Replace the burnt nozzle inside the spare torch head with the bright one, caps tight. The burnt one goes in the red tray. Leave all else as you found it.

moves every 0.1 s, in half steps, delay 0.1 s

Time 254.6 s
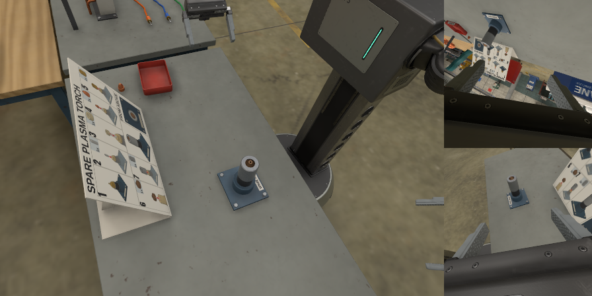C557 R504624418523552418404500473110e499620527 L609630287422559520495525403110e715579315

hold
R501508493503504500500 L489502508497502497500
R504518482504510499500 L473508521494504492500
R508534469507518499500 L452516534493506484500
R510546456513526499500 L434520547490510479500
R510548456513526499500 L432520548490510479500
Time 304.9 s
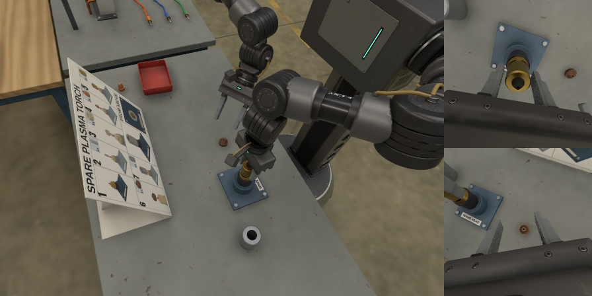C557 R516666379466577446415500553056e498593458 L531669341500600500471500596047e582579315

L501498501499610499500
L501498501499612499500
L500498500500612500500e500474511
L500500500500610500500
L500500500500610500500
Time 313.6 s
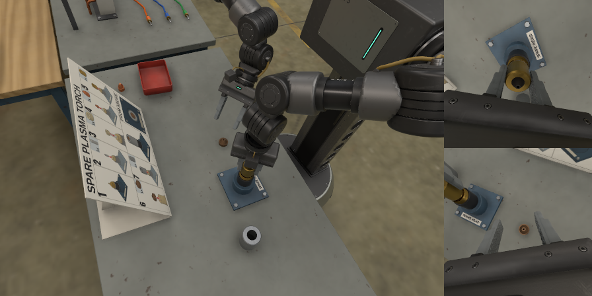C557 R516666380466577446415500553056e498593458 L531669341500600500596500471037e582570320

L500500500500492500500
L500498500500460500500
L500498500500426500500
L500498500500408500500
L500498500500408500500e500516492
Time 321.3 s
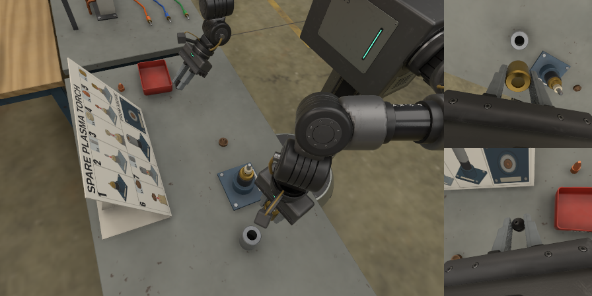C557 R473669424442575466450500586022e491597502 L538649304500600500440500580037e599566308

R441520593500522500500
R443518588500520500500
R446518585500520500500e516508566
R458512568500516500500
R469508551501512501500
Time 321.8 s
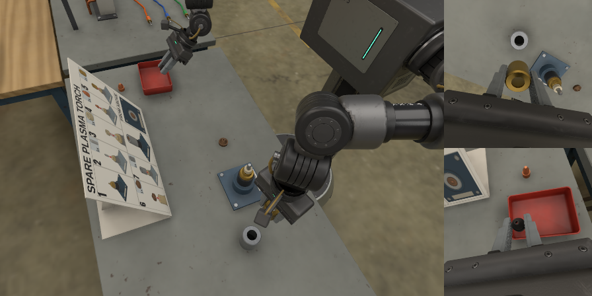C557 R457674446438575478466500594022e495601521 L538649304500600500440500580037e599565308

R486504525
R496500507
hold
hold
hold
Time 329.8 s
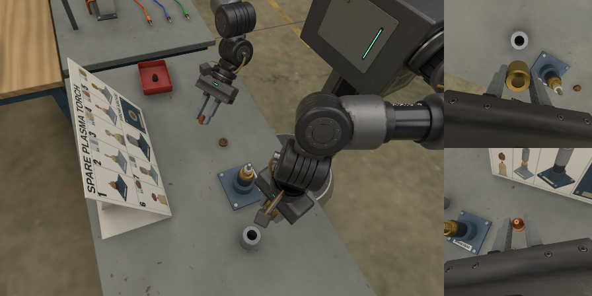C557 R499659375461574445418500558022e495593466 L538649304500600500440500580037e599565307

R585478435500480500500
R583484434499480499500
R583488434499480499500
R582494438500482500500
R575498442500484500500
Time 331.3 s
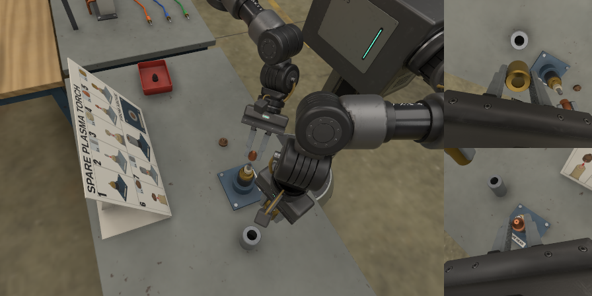C557 R531657342477574437406500534022e511592434 L538649304500600500440500580037e599566308

R496520487
R499524499
R500528503497500500500
R499526501
R500516500
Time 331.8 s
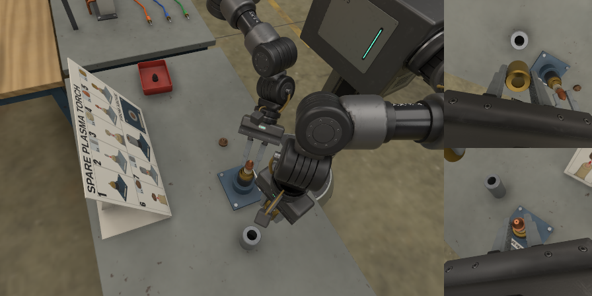C557 R531663340477573436406500534022e511596434 L538649304500600500440500580037e599566308

hold
hold
hold
hold
R500500500500500500517
hold
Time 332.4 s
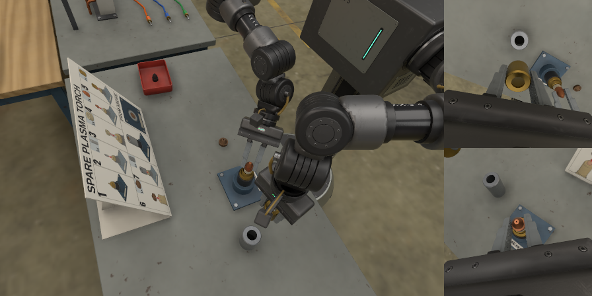C557 R531664340477573436406500534022e511598434 L538649304500600500440500580037e599566308

hold
hold
R500488503
R500466503e501468501
R497454511 L499500510
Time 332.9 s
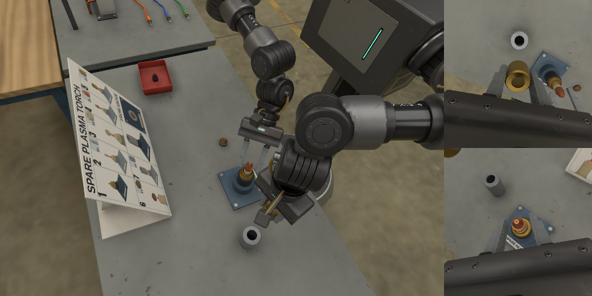C557 R531662340477573436406500534039e511595434 L538649304500600500440500580037e599565308

R493454527503504500500 L496502530500504500500
R483474554503508500500 L492504551500510500500e486494514
R475500579501512499500 L487506572500514500500e482492518
R469528593503514497504 L484506586500516500500e476496521
R470546592504512499500 L482506592500518500500e470498527
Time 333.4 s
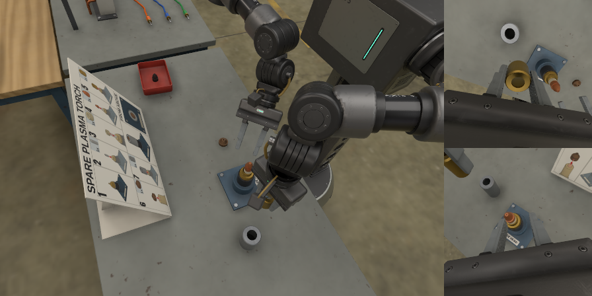C557 R526656353473574439409500540039e505590443 L536651317500600500446500584037e594564311

R476560583504512499510 L484508589501516499500e467500530
R477572576504512499500 L484510586501516499500e466500531
R479574566504510499506 L487508572501514501500e470500527
R482576564503508500500 L489504557501512501500
R484566555501508499503 L494502534
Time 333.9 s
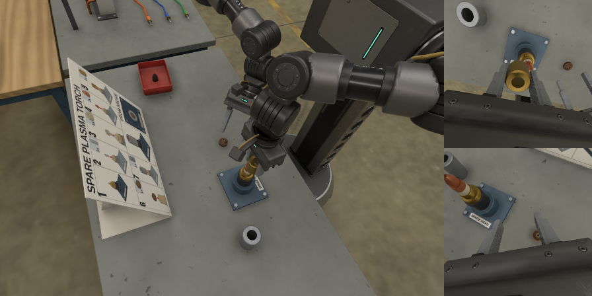C557 R519674374468577444413500550055e499602455 L531653338500600500459500591037e586564318

R487550544501506499500 L499500516500502500500
R492530525
R499514510
hold
R500498500500502500500
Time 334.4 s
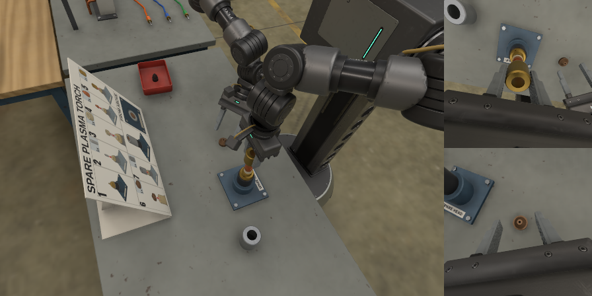C557 R517683382467577446415500552058e497608460 L531653342500600500461500592037e586565319

R500498500
hold
hold
L501516501
L501534501
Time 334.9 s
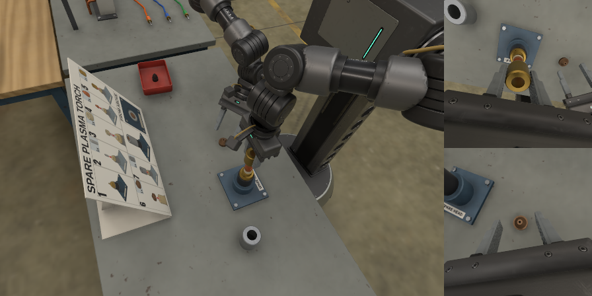C557 R517683382466577446415500553058e497608460 L531653341500600500461500592037e586565319

L501546501
L500548500
L500544500
L500532500
L501524501
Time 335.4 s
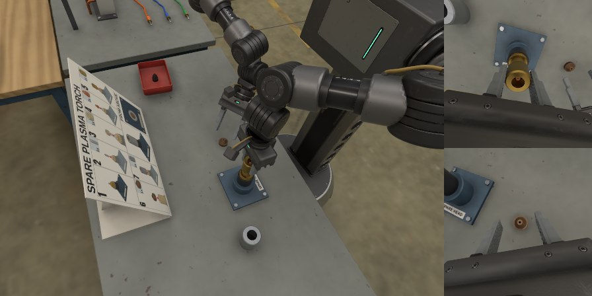C557 R517683382466577446415500553058e497608460 L531665341500600500461500592037e583573317

L501520501
hold
L500502500
hold
hold
L500500500500546500500e500484508
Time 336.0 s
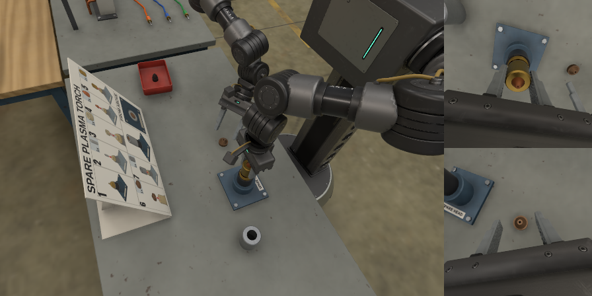C557 R517683382466577446415500553058e497608460 L531669342500600500461500592037e582575317

L500500500500592500500
L500500500500606500500
L500500500500608500500e499478513
L500500500500610500500e499484510
L500500500500610500500
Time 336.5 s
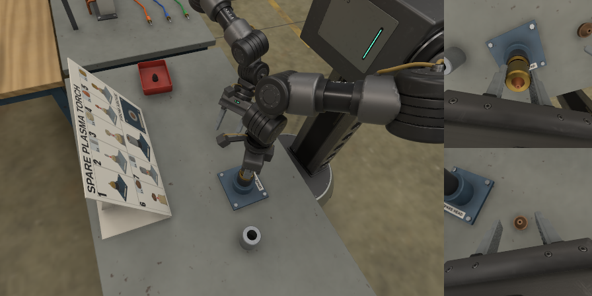C557 R517683382466577446415500553058e497608460 L531669342500600500542500591037e582570320

L500500500500610500500e500496503
L500500500500608500500e500504497
L500500500500610500500
L500500500500608500500e500500500
L500500500500610500500
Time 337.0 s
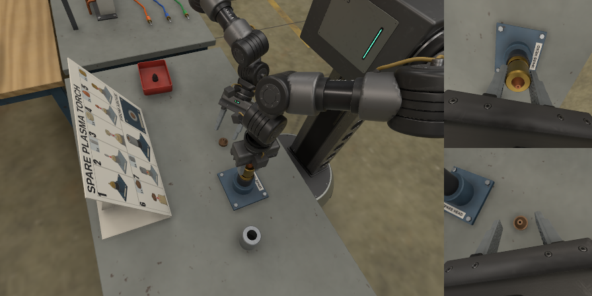C557 R517683382466577446415500553058e497608460 L531669341500600500599500511037e582570321

L500500500500608500500e500506497
L500500500500608500500
L500500500500610500500e500500500
L500500500500610500500
L500500500500608500500e499504499
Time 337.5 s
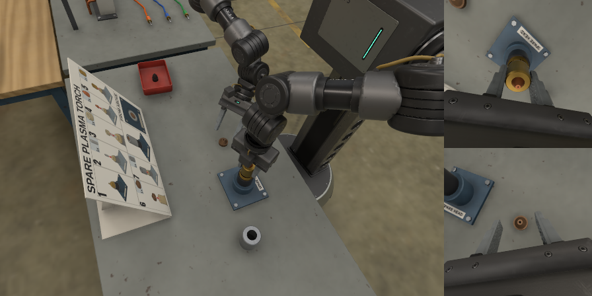C557 R517683382466577446415500553058e497608460 L531669342500600500562500421037e582569321

L500500500500608500500
L500500500500610500500e499506499
L500500500500610500500
L500500500500608500500e500504497
L500500500500608500500
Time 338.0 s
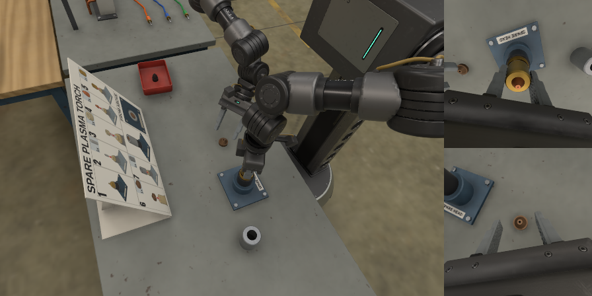C557 R517683382466577446415500553058e497608460 L531669342500600500466500406037e582570320

L500500500500610500500e499500501
L500500500500610500500
L500500500500610500500e499506499
L500500500500608500500
L500500500500608500500
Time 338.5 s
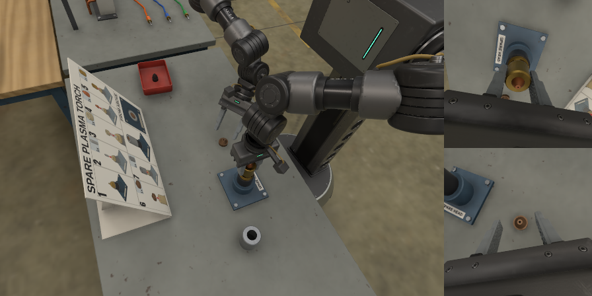C557 R517683382466577446415500553058e497608460 L531669342500600500402500480037e582570321

L500500500500608500500
L500502500500602500510
L500502500500564500500
L500502500500522500500
L500500500500504500500
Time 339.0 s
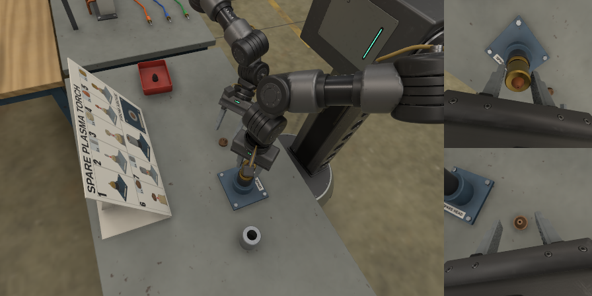C557 R517683382466577446415500553058e497608460 L531669342500600500417500556047e581566323

L500498500500492500500
L501498501500454500500
L501500501500412500500
L500502500500392500500
L499500499500388500500
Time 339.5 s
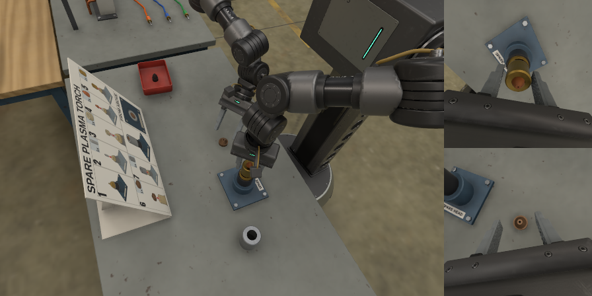C557 R517683382466577446415500553058e497608460 L531669342500600500404500526047e582568322

L500500500500388500500
L500500500500390500500
L500500500500388500500
L500500500500388500500
L500500500500388500500
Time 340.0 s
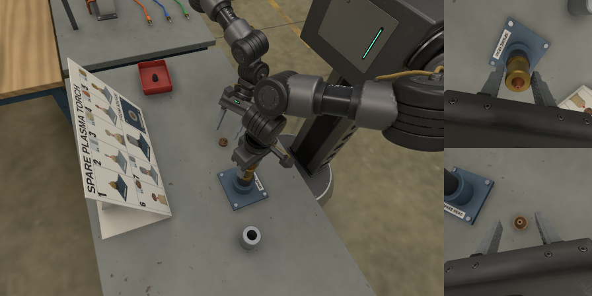C557 R517683382466577446415500553058e497608460 L531669342500600500429500430047e582575318

L500500500500390500500e500516494
L501500501500388500500
L501500501500390500500e500500500
L500500500500390500500
L500498500500390500500e497498503
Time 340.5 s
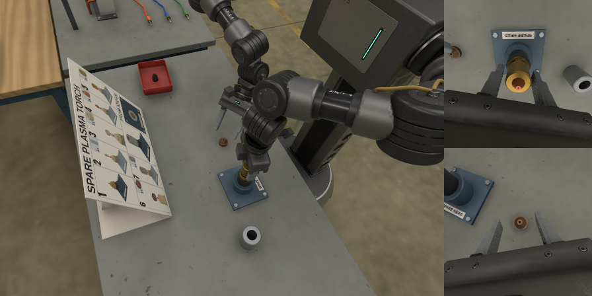C557 R517683382466577446415500553058e497608460 L531669342500600500525500403047e582579316

L500500500500388500500e499498501
L501500501500388500500e499500501
L501500501500390500500e499500501
L500500500500388500500
L500500500500386500500e499494504
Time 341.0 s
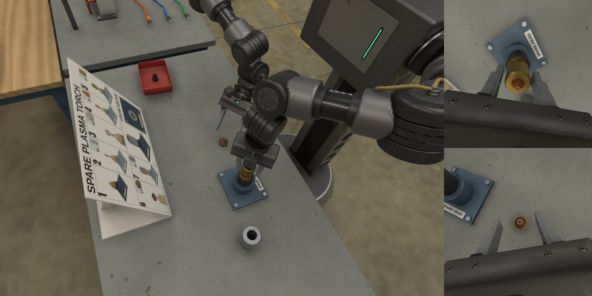C557 R517683382466577446415500553058e497608460 L531669342500600500596500472047e582579316

L500500500501390499500
L500498500500390500500e500494503
L500500500500388500500e499498501
L501500501500388500500e500500500
L500500500500390500500e500500500
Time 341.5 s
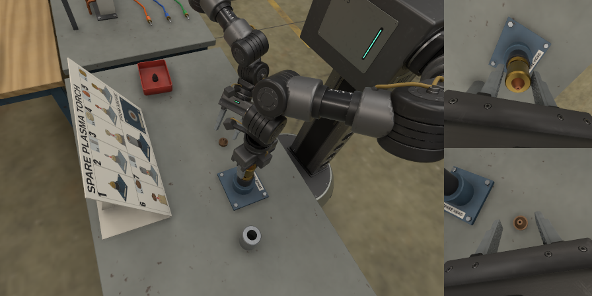C557 R517683382466577446415500553058e497608460 L531669342500600500565500576047e582578316

L500500500500388500500
L500498500500388500500e500500500
L503500500500390500500e501494501
L501498501500398500500
L500500500500432500500
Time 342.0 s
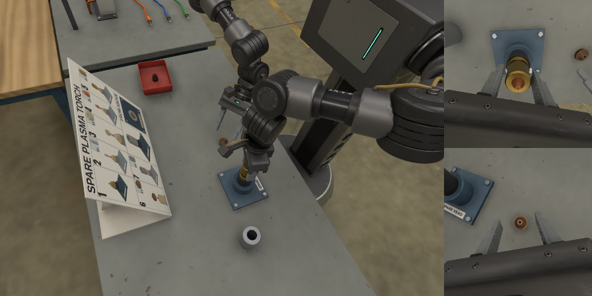C557 R517683382466577446415500553058e497608460 L531669342500600500468500595047e582579316

hold
L500500500
L500498503500500500460
L500498503500500500460
L500500500500502500460
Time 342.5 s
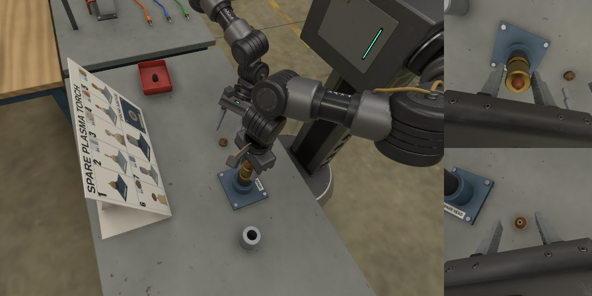C557 R517683382466577446415500553058e497608460 L531669342500600500450500586040e582580316

L500500500501502501490
L500500500500500500490
L500500500500500500490
hold
hold
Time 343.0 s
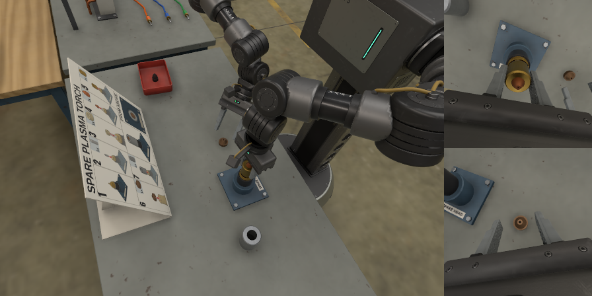C557 R517683382466577446415500553058e497608460 L531669342500600500450500587037e582580315

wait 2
L500500500500546500500
L500500500500592500500e500478508
L500500500500610500500
L499500501500610500500
L499500501500610500500
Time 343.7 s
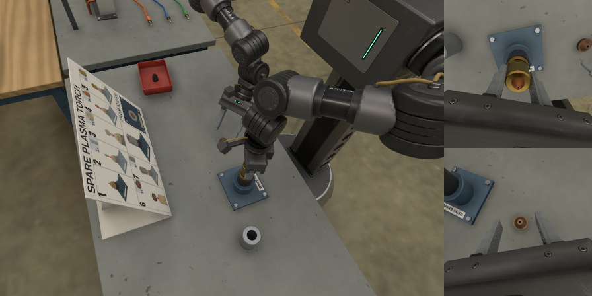C557 R517683382466577446415500553058e497608460 L531669342500600500522500597037e582576317

L499500501500612500500e499476513
L499500501500612500500
L499500501500612500500
L500500503500614500500
L501500501500610500500e499490507
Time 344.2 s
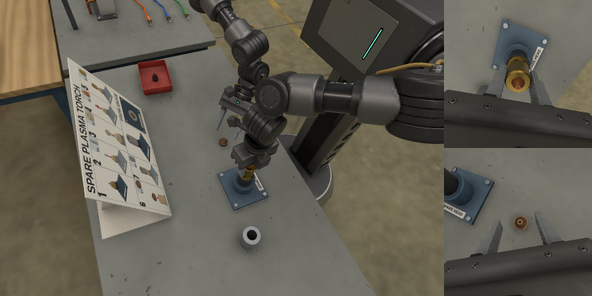C557 R517683382466577446415500553058e497608460 L531669341500600500596500529037e582571320

L501500501500610500500
L501500501500612500500e499500501
L501500501500612500500
L500500503500612500500e499504499
L501500501500610500500
